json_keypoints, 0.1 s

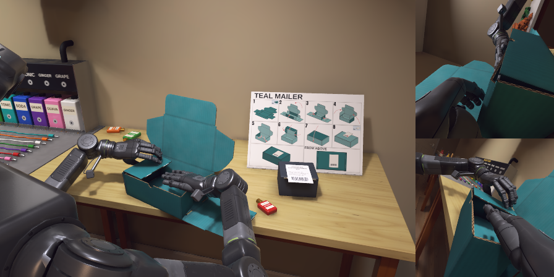R 533 37 17, -6 48 -88, 25 86 45, 27, tips 57 103 75, 27 141 100, 5 150 106, -17 145 97, -40 123 85. L 595 206 77, 66 -43 -61, 2 83 -56, 66, tips 15 -4 124, 21 -86 125, 4 -86 126, -13 -86 121, -27 -85 110. Base. Camera -129 -514 608, 76 51 -40, 55 -84 -2
{"right": {"points": [540.1, -20.2, 121.9, 527.5, 17.2, 6.2, 539.2, 57.4, 27.4], "thumb": [56.6, 103.5, 74.6], "index": [26.6, 140.8, 100.4], "middle": [4.6, 150.0, 106.4], "ring": [-17.5, 145.0, 97.0], "little": [-39.9, 122.9, 85.1]}, "left": {"points": [516.3, 258.4, 150.5, 596.2, 241.9, 52.5, 594.5, 170.7, 101.1], "thumb": [14.6, -4.5, 123.9], "index": [20.9, -85.6, 125.5], "middle": [3.6, -85.8, 125.5], "ring": [-12.8, -85.9, 121.3], "little": [-26.6, -85.0, 110.3]}, "base": [0.0, 0.0, 0.000]}

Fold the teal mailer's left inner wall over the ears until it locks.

{"right": {"points": [540.1, -20.6, 119.0, 527.1, 17.6, 3.7, 538.9, 57.1, 24.7], "thumb": [53.6, 104.5, 74.6], "index": [27.0, 143.5, 96.9], "middle": [4.6, 153.2, 102.1], "ring": [-17.4, 145.1, 96.9]}, "left": {"points": [516.5, 258.7, 150.0, 596.5, 242.4, 52.1, 594.8, 171.2, 100.5], "thumb": [15.7, -5.4, 124.0], "index": [20.9, -85.8, 125.5], "middle": [3.7, -86.0, 125.5], "ring": [-12.7, -86.1, 121.3], "little": [-27.5, -89.0, 109.0]}, "base": [-0.1, -0.1, 0.000]}
